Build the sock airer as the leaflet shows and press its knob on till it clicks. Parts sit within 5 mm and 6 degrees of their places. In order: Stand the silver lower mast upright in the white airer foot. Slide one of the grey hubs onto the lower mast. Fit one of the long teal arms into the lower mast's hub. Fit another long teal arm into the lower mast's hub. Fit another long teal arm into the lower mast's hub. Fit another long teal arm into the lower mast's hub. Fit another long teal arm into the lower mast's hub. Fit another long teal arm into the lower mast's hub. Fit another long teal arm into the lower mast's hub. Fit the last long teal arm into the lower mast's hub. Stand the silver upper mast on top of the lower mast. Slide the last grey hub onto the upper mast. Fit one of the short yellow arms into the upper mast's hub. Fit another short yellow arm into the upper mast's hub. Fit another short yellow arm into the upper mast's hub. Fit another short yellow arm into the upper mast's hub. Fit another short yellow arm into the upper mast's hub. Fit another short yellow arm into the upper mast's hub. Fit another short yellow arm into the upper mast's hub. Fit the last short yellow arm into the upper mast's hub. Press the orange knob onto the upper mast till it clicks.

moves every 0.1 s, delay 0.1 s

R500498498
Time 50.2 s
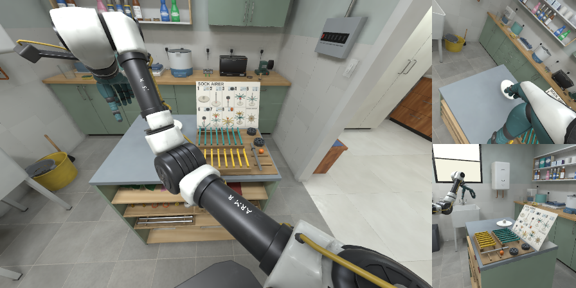C540 R425555357500600499459501591096t515488623i521606624m504606625r487607622l472604602e481566306

hold
Ri501500500r500489501l500498501
Ri502500500m501500500r500458494l502476507
Ri502500500m502500500r502437467l506446496
Rm502500500r503449447l507439468
Rr502477457l505461455
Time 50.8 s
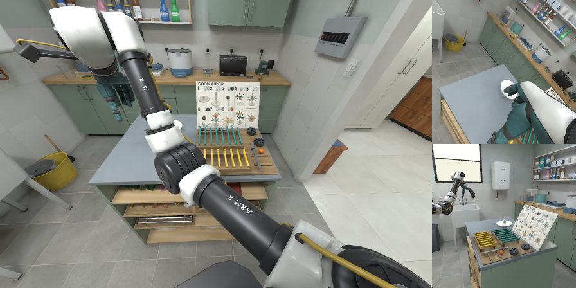C540 R425555357500600499459501591096t515488623i523605624m505606625r488562613l474577609e481566306

Rl501489465
Rr500500496l500500486
Rr500500498l501500497
R499496498r500500498l501500498
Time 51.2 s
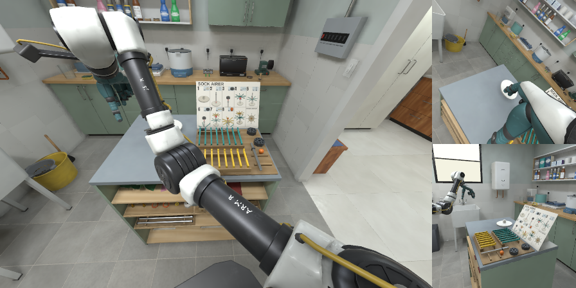C540 R425555357500600499459501591096t515488623i523606624m506606625r490539570l478538563e481566306

R500491498r500500498e501491499
R500483498r500500498e502483498
R500475498501500500500r500500498l500500498e503475498
R500473498e503473499
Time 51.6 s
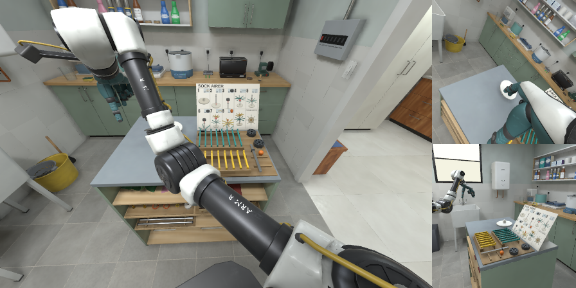C539 R425555358500600499459500591096t515488623i523606624m506606625r490539568l479538561e481564307

R500474498e503473499
R499476499r500501499l500501499e502475499
R499480499e502479498
R499479498e502479498
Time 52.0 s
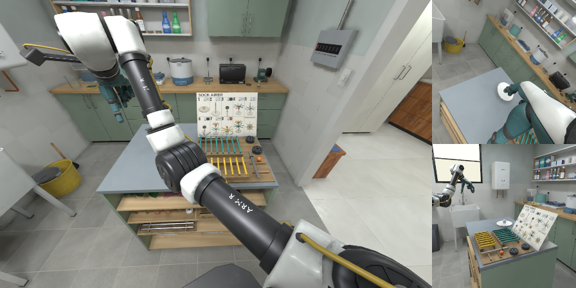C538 R424553360500600500459500591096t515488623i523606624m506606625r490540566l479539560e481562309

R499479498e501478498
R500479498e501478498
R500478499e501478499
R499477499e501477499
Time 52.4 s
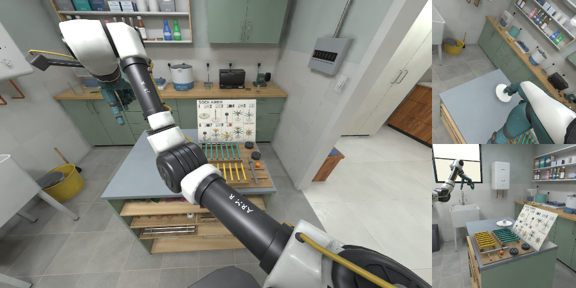C538 R423555361500600500459500591096t515488623i523606624m506606625r490540566l479539559e481564310

R499479499e500478499
R499483498e500483498
R500489498e500490498
hold
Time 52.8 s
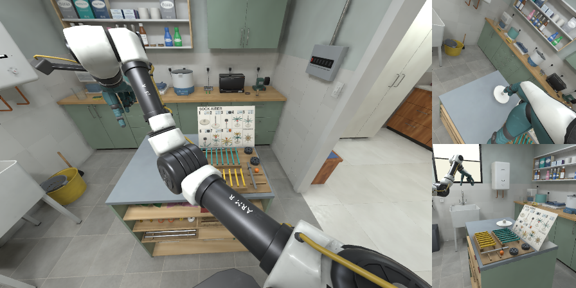C537 R422557362500600500459500591096t515488623i523606624m506606625r490540566l479539559e480565310

hold
hold
hold
hold
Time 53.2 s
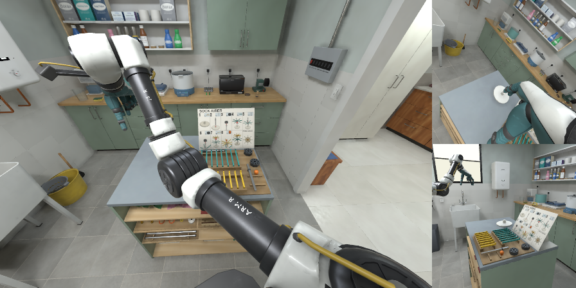C537 R423558362500600500459500591096t515488623i523606624m506606625r490540566l479539559e480567310

hold
B504501500
B511503500
B518504499
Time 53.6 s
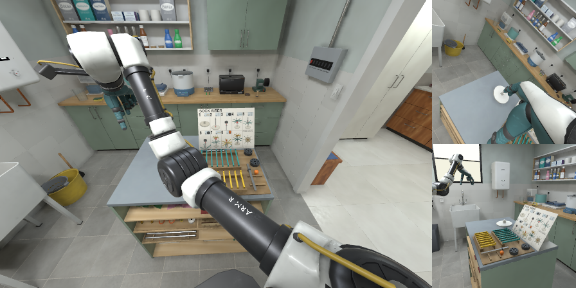C537 R423557362500600500459500591096t515488623i523606624m506606625r490540566l479539559e480566310

B525506499
B530507499
B535509499
B539509499
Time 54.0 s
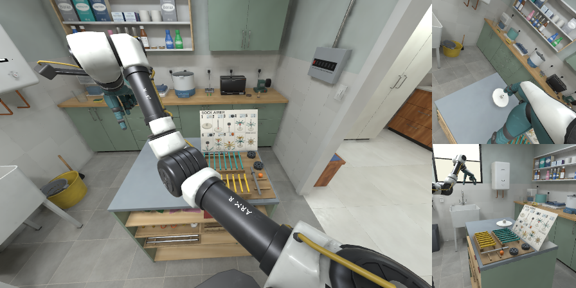C537 R422557363500600500459500591096t515488623i523606624m506606625r490540566l479539559e480566311

B542510499
B544511499
B545511499
B544510499
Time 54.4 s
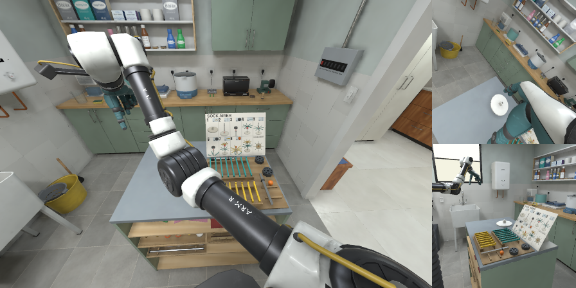C537 R422558363500600500459500591096t515488623i523606624m506606625r490540566l479539559e480566310

B542510499
B540510499
B536509499
B532507499
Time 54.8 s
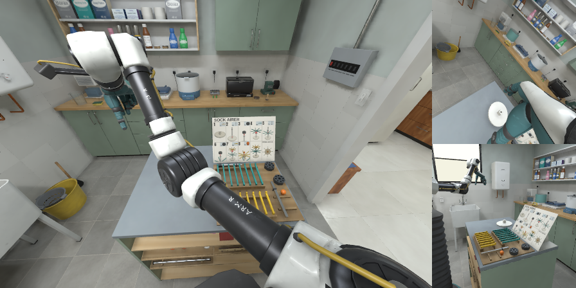C537 R423558362500600500459500591096t515488623i523606624m506606625r490540566l479539559e479566311

B527506499
B521505499
B514504500
B507502500
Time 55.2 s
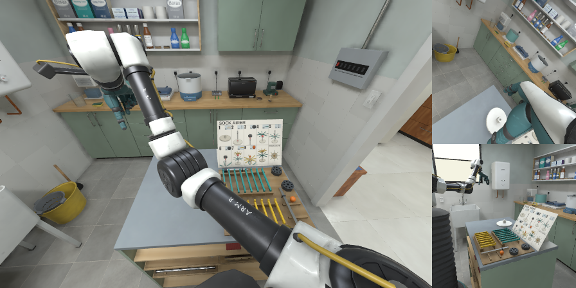C537 R423558362500600500459500591096t515488623i523606624m506606625r490540566l479539559e481566309

hold
R501498497
hold
hold
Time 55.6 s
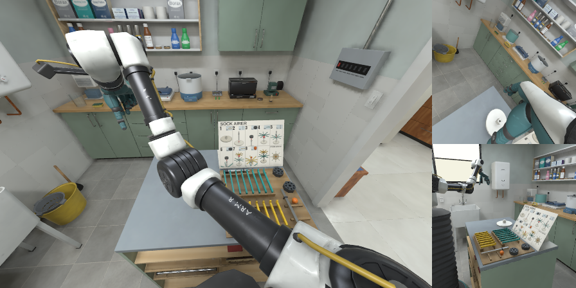C537 R423557362500600500459500591096t515488623i523606624m506606625r490540566l479539559e480566310

hold
hold
hold
hold
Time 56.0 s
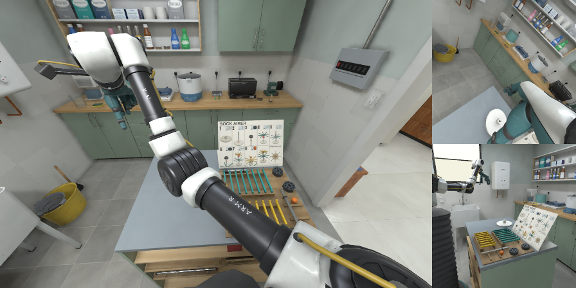C537 R422558363500600500459500591096t515488623i523606624m506606625r490540566l479539559e480566310

hold
hold
hold
R500500500500501500500
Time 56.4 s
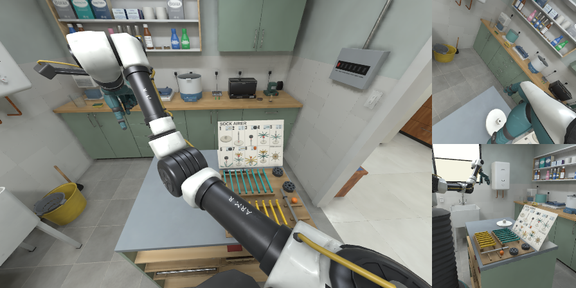C537 R423558362500600500459500591096t515488623i523606624m506606625r490540566l479539559e480566310

R502502503500502500500
R505506507500504500500
R509509511501506499500
R512512514501508499500
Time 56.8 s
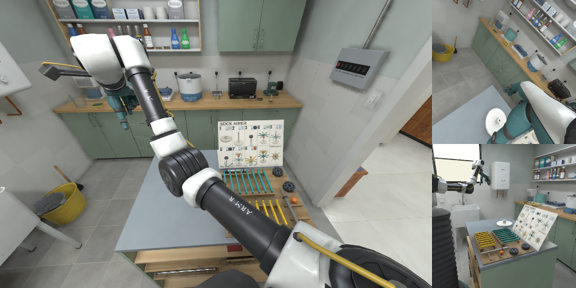C537 R424559364500600500462500593096t515488623i523606624m506606625r490540566l479539559e481567310

R516516518501510499500
R519521522502513499500
R523524524502514498500
R528528527502516497500
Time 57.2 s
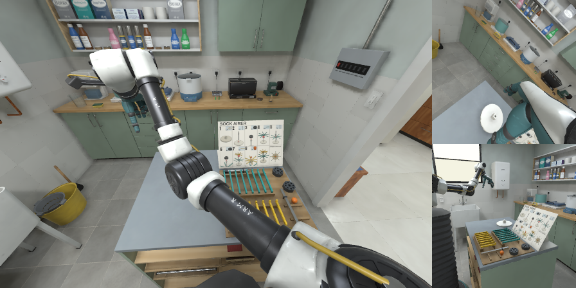C537 R430567372501600501476499597096t515488623i523606624m506606625r490540566l479539559e483572312

R533530529503517496500
R538532529505519496500
R544536529506521495500
R549538528506521493500
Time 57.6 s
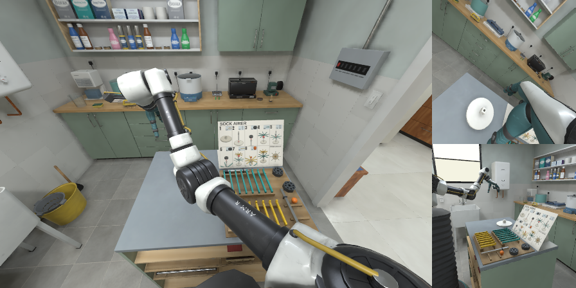C537 R445580385507600504501496600096t515488623i523606624m506606625r490540566l479539559e489581313

R555539527507522492500
R561539525509522491500
R567538522510522489500
R573537517511522487500
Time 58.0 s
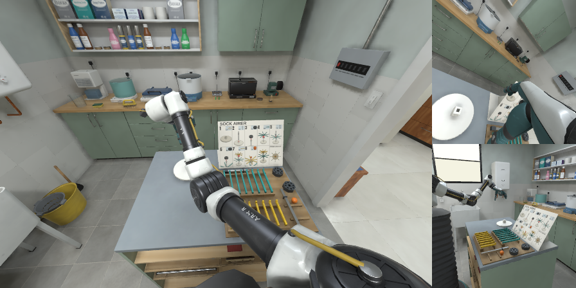C537 R469597398520597510532484593096t515488623i523606624m506606625r490540566l479539559e497593313

R578534512513522485500
R581530507515521483500
R583524502516519480500
R582517496517517478500
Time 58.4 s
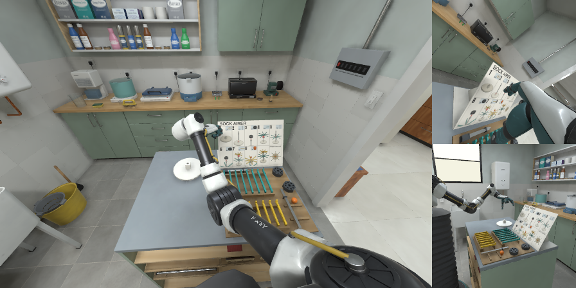C537 R503613404544588517553459574096t515488623i523606624m506606625r490540566l479539559e509608310

R581510491518515476500
R578502486518512474500
R574495482518509472500
R566487478518505470500
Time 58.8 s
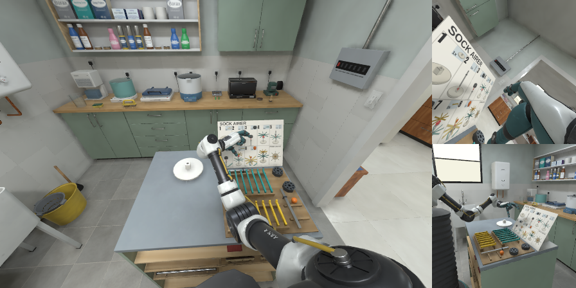C537 R544616400578557524544422544096t515488623i523606624m506606625r490540566l479539559e529623300

R554479478516501467500
R540474481513495464500
R521472489506488462500
R501477499497485463500
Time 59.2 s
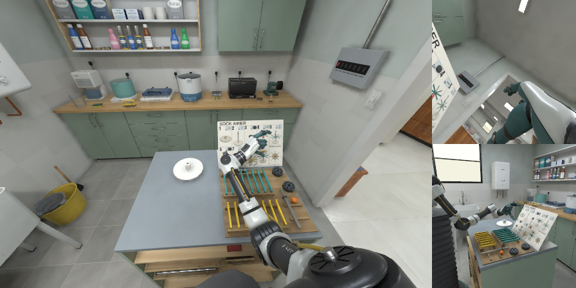C537 R564608393594514532505404527096t515488623i523606624m506606625r490540566l479539559e543630291

R487485506491484466500
R478494510487485468500
R473500511485485470500
R471504511485485473500
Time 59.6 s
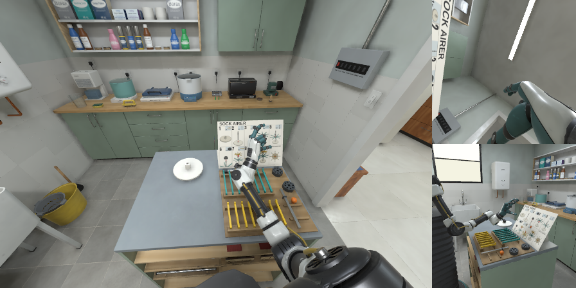C537 R558600397577471557447422533096t515488623i523606624m506606625r490540566l479539559e559632281

R470506510486485476500
R468507510486484478500
R465507509485483480500
R464505507486482483500
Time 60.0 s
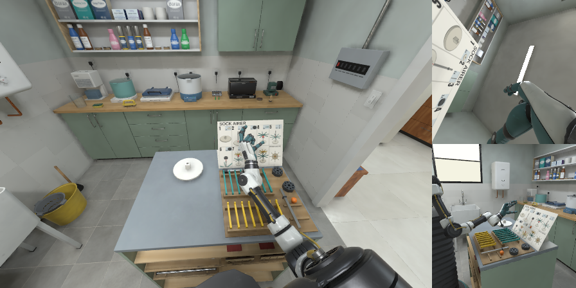C537 R546602402554463576420450532096t515488623i523606624m506606625r490540566l479539559e565630278

R462505504487480484500
R461504499488480485500
R460504493489479485500
R459503487490478485500
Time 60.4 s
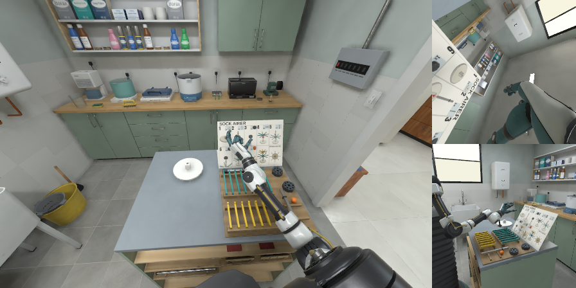C537 R527606404518471594403479513096t515488623i523606624m506606625r490540566l479539559e573626280

R460504481491478485500
R463504476493478485500
R467506473492477486500
R474510473490478486500
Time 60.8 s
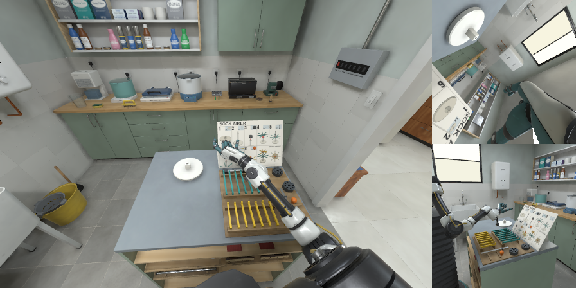C537 R511610397483483597401501483096t515488623i523606624m506606625r490540566l479539559e579622282

R482515473487479487500
R493520475483481488500
R505524478478484488500
R517528481473489487500
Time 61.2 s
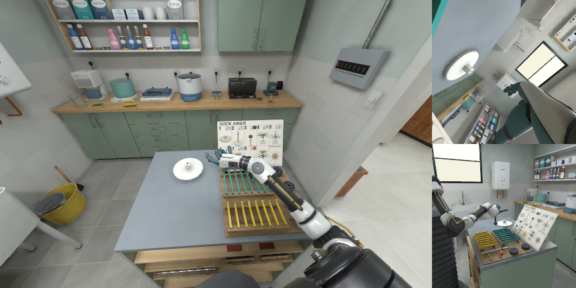C537 R504618387458504591410512457096t515488623i523606624m506606625r490540566l479539559e584617284

R527528484471494487500
R535526485469498487500
R538520486470501487500
R540515486472503487500
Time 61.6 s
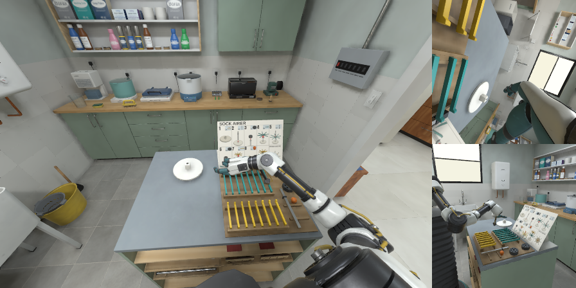C537 R515632379454548575417506444096t515488623i523606624m506606625r490540566l479539559e593607287

R540511486473505487500
R539507486475506487500
R537503487478507488500
R536499487480507488500
